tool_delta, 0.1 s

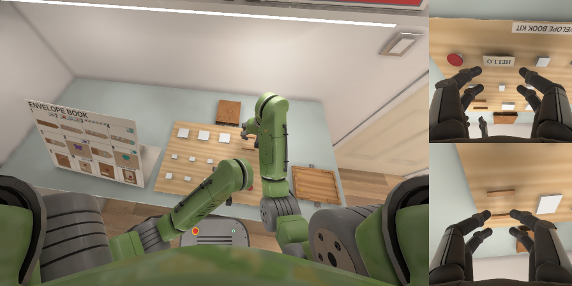R 167 617 392, 0 97 25, -98 -4 18, 32, tips 18 -24 147, 18 24 147, -18 24 147, -18 -24 146. L 56 637 212, 3 95 30, -99 -1 13, 64, tips 18 40 147, 18 -41 146, -18 -40 146, -18 40 146. Base. Head 0 60. Camera 694, 0 87 50, 100 0 0

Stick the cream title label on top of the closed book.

R540467488503505496501t500500500i500500499m500500499r500500500 L507497513501501500499t500500500i500500500m500500500r500500500 B500500500 E500500
